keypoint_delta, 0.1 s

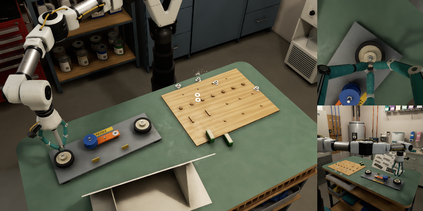R -398 953 682, 0 100 -1, -56 0 83, 12, tips 0 -11 199, 11 7 199, -11 7 200. Base. Camera 1066, -2 73 68, 100 2 0

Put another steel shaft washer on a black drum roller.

R498513495492500511506500490t500510497i488493495m513492495 B500500500
